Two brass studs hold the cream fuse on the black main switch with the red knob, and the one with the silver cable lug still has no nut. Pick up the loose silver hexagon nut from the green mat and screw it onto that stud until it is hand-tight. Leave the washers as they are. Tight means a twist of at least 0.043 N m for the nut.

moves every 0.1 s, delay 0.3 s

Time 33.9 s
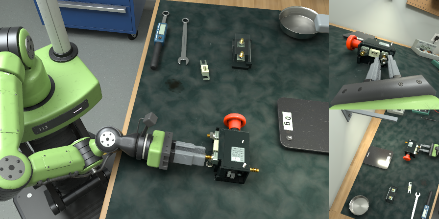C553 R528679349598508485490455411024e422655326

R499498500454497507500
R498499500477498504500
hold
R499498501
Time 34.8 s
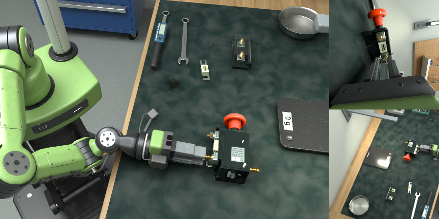C553 R528679349598508485508400499024e424651326

hold
hold
R499499501513501497496
R499499501537503493500
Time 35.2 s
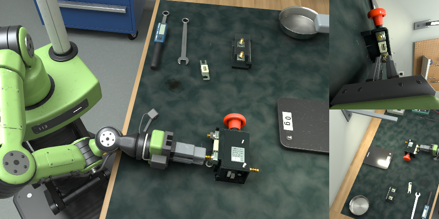C553 R528679349598508485508400499017e424651326

R499499501553504491500
R499499501558504490500
R499498501559505490500
R499498501560505490500
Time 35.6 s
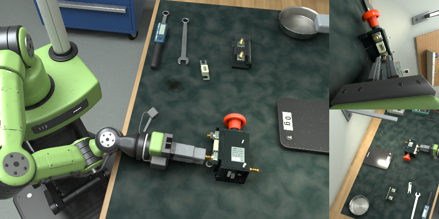C553 R528679349599507484503403474017e424653326

R499498501559505490500
R499498500560505489500e493510500
R499498500559505489500
R499498500559505489500
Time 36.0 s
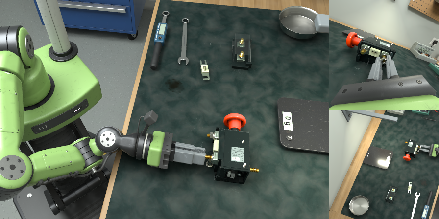C553 R528679349598508484489458410017e422655326

R499498500559505490500
R499499500560505490500
R499499500560505490500
R499499500559505490500
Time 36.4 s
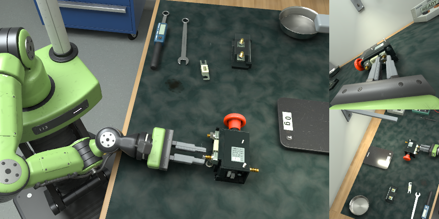C553 R528679349599508485483545412017e419659326

R499499500546504493500e496509502
R499499500523503497500
hold
hold
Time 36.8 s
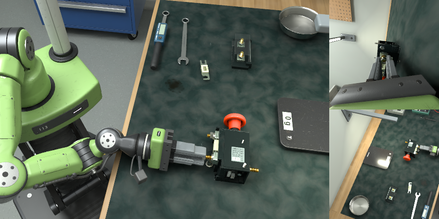C553 R528679349599507485490598481017e417662327

hold
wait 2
R498499500500500500500
hold
hold
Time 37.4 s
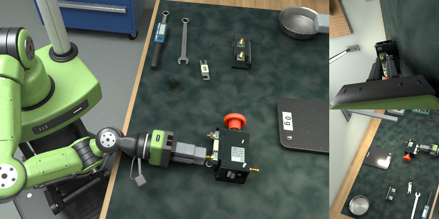C553 R528679349599508485493600501017e417664327

R498499499500500500510
R498499499500500500507
hold
R499498501
R499498501496500501500
R499498501475498504500
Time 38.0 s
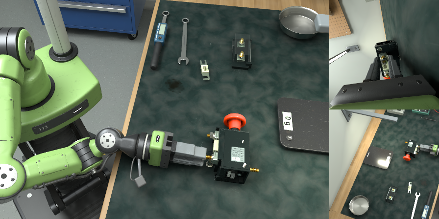C553 R528679349599507484493600501027e416664327

R499499501453496508500
R499499501443495510500
R499499501441495510500
R499498500441496510500
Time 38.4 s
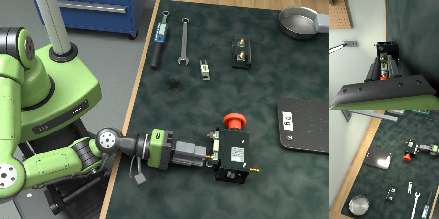C553 R528679349598508484490599486024e417663327

R499499500441496510500
R499498501441495510500
R499499501441495510500
R499498500440495510500
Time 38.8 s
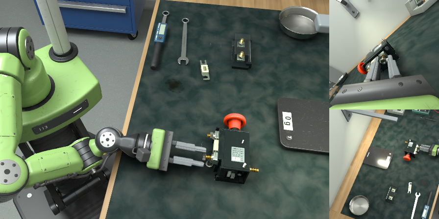C553 R528679349598508484482541411024e419659326

R499499500440495510500
R499498501440495510500e504495500
R499499501441495510500
R499499501441495510500
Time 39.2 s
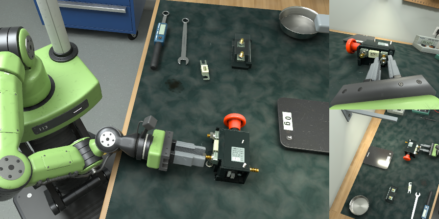C553 R528679349598508484490455411024e422655326

R499499500445495509500
R499498500465497506500
R499499500487499502500
R499498501
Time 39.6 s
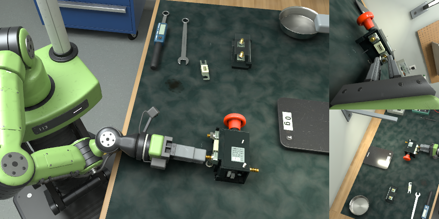C553 R528679349599508485504403478024e424652326

hold
R499498501500500500490
hold
R499499500
hold
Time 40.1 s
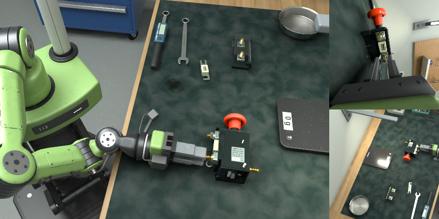C553 R528679349599508485508400499024e425651326

R499499500505501499500
R499499500525502496496
R499499501547504492500
R499498501557505490500
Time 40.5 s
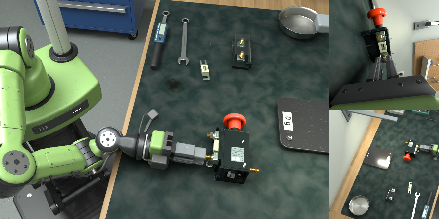C553 R528679349599508485508400499017e425651326

R499498501559505490500
R499498500559505490500
R499498500559505490500e492510500
R499498500559505489500
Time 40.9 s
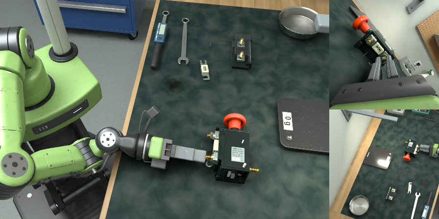C553 R528679349598508485500411454017e423653326

R499498500559505489500
R499498500559505490500
R499498500560506490500
R499498500560506490500
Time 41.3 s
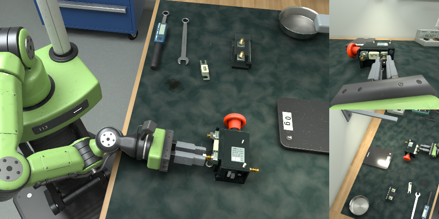C553 R528679349599508485486491401017e420657326

R499498500560506490500
R499498500559505490500
R499498500555505490500
R498498500535504494500
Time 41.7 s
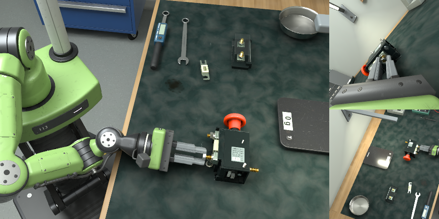C553 R528679349599508485484572433017e418660326

hold
hold
hold
R498499500500500500510
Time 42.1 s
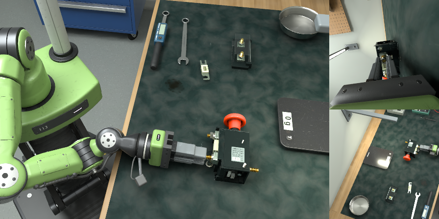C553 R528679349599508485492600500017e417663327

R498499500500500500507
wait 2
R499499500
hold
R499498501487499502500
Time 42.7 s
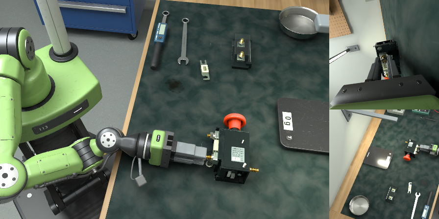C553 R528679349598508484492600501027e417663327

R499498501463497506500
R499499501447496509500
R499499500441495510500
R499498500441495510500
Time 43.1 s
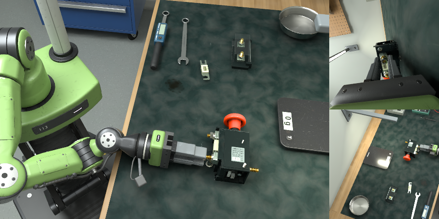C553 R528679349598508484491599494024e417663327

R499499501440495510500e504493499
R499499501440495510500
R499499501441496510500
R499498500441496510500
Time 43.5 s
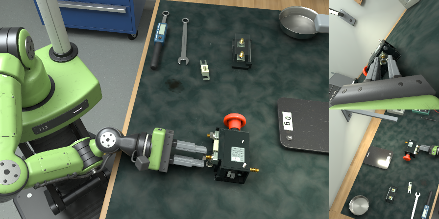C553 R528679349599508485483561422024e419658326

R499498501441495510500
R499499501440495510500
R499499500440495510500
R499499500441495510500e504495500
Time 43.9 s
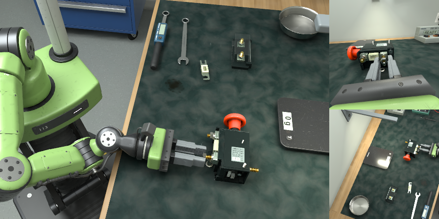C553 R528679349598508484485487402024e422656326

R499499501441495510500
R499498501454496508500
R499498500477498504500
R499499500494500501500
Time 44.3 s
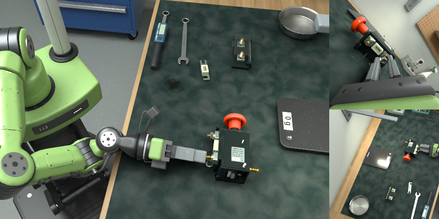C553 R528679349598508485499415448024e424652326

hold
hold
R498498501500500500490
hold
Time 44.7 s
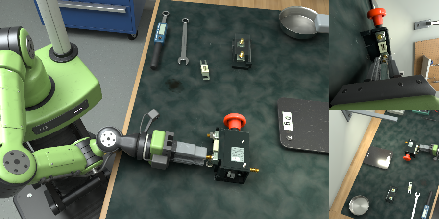C553 R528679349598508485508400499024e425651326

hold
R499499500
hold
hold
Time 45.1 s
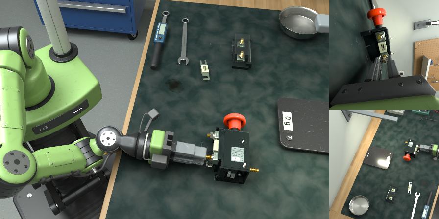C553 R528679349598508484508400499017e425651326

R499499500513501497496
R499499500536503493500
R499499500553504491500
R499499500559505490500
R499499500560505490500
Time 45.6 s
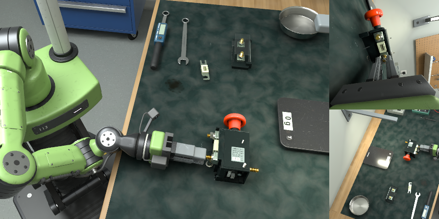C553 R528679349599508485505401484017e424651326

R499498500559505490500
R499498500559505490500
R499498500559505490500e494512501
R499498500559505489500
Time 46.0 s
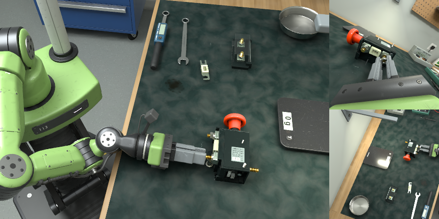C553 R528679349599508485491449415017e422654326

R499498500560506489500
R499498500560506490500
R499498500559505490500
R499498500559505490500
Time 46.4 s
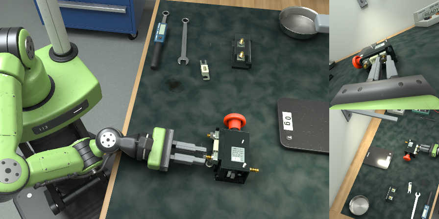C553 R528679349599508485484534408017e420658326

R499499500560505490500
R499499500546504492500
R499499500523503496500
hold
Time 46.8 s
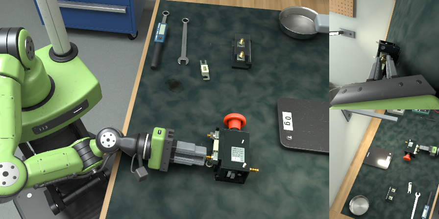C553 R528679349599508485488595470017e418661326

hold
R499499500500500501510
R499499500500500501507
hold
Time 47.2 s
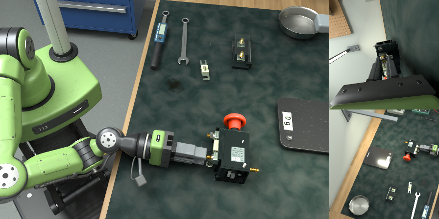C553 R528679349598507484493600502017e417664327

hold
R499498501496499500500
R499498501475498504500
R499499500453496508500
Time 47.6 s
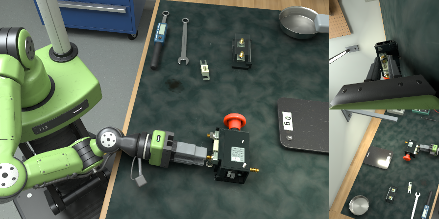C553 R528679349598508484492600502024e417663327

R499499501443495510500e503494499
R499499501441495510500
R499498501441495510500
R499498500440495509500
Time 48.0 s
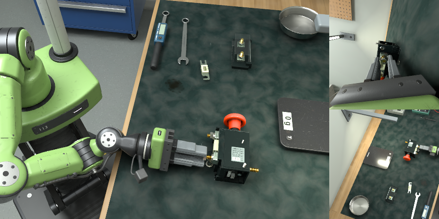C553 R528679349599508485486589456024e418661326

R499499501440495509500
R499499501441496510500
R499499500440496510500
R499498500440495510500
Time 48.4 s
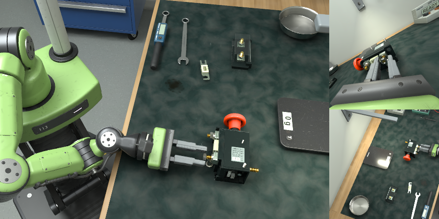C553 R528679349599508485484521403024e420658326

R499498500441495510500
R499499501440495510500
R499499501440495510500
R499498500445496509500
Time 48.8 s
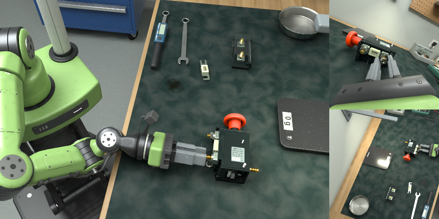C553 R528679349598508485493436423024e422654326

R499499500465498506500
hold
hold
R498498501500500500500
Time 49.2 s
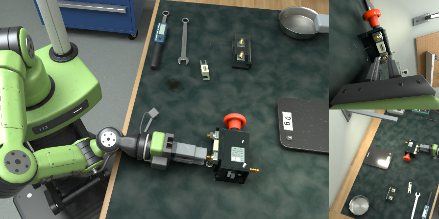C553 R528679349598508485507400494024e425651326

hold
hold
R499499500500500500490
hold
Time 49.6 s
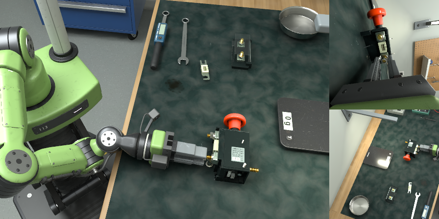C553 R528679349598508484508400499024e426651326

hold
hold
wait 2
R499499501504500499500
R499499501525502495496e496506500
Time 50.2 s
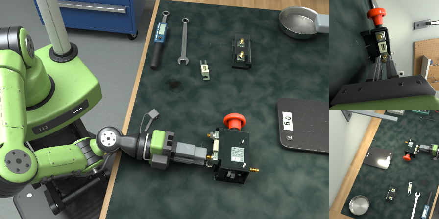C553 R528679349598508484508400499017e426650326

R499499501547504492500
R499499501557504490500
R499499500559504490500
R499498500559505490500
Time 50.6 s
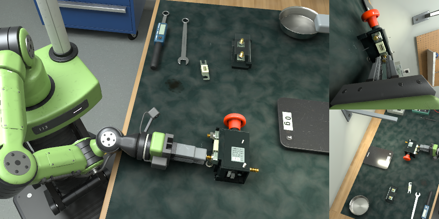C553 R528679349598508484505401484017e425652326

R499498500559505490500e493510500
R499498500559505490500
R499498500559505489500
R499498500560506489500
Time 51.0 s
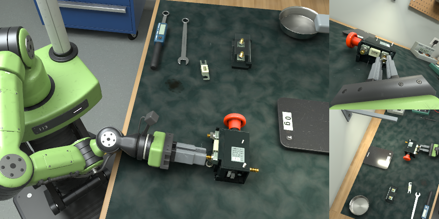C553 R528679349598508485489458410017e423654326

R499498500560506490500
R499498500560505490500
R499498500559505490500
R499498500559505490500
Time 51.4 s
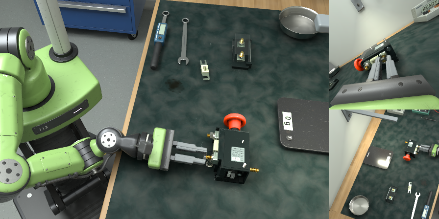C553 R528679349599508485483545412017e420658326

R499499500556505491500e495511502
R499499500535504494500
R499499500513502498500
hold
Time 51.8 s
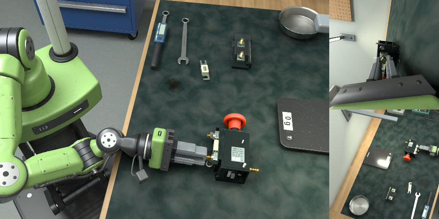C553 R528679349599508485489597480017e418661326

hold
R499499500500500500510
R499499500500500500507
hold
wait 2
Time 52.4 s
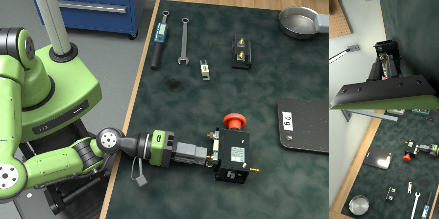C553 R528679349599507485493600502017e417664327

hold
R499498501496500501500
R499498500475498504500
R499499500453496508500
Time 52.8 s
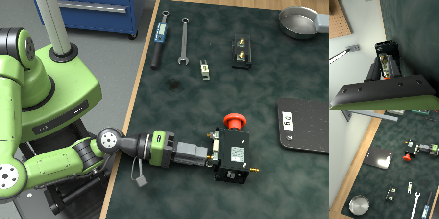C553 R528679349599508485493600502024e417664327

R499499501443496510500
R499498501441496510500
R499498501441495510500
R499499500440495510500
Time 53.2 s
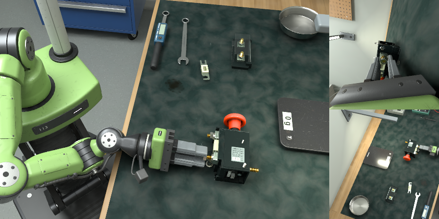C553 R528679349598508485486589456024e418662327

R499499500440495510500
R499499501441495510500e505495500
R499498501440495510500
R498499500440495510500
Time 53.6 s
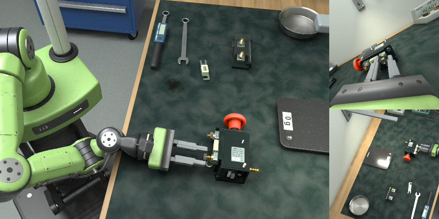C553 R528679349598508484483520404024e421657326

R499499500441495510500
R499499501441495510500
R499498501441495510500
R499498500444496509500
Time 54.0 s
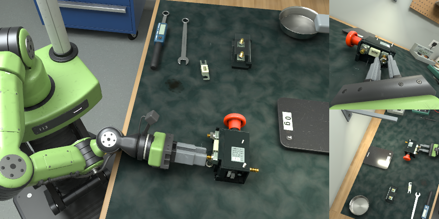C553 R528679349599508485493436423024e423654326

R499499500465498506500
R499499501487499502500
hold
hold
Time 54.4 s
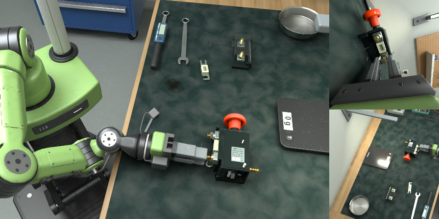C553 R528679349598508485507400494024e425650326

R499498500500500500490
hold
hold
hold
R499499500505501499500
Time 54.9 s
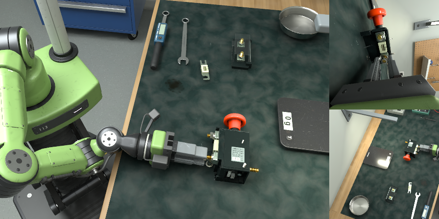C553 R528679349599508485508400499024e426650326

R499499500525502496500
R499499500546504492496
R499499500557505490500e493511500
R499498500559505490500
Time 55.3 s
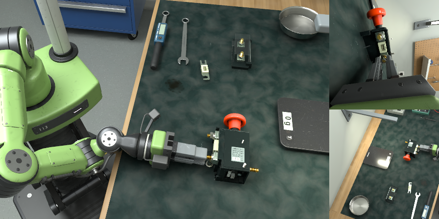C553 R528679349598508484507400496017e426650326

R499498500559505490500
R499498500560505489500
R499498500559505489500
R499498500559505490500
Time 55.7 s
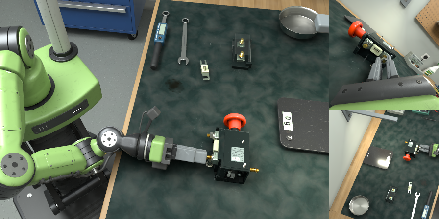C553 R529679349598508485495431428017e423653326

R499498500560505490500
R499498500560506490500
R498498500559506490500
R498498500559506490500e493515502
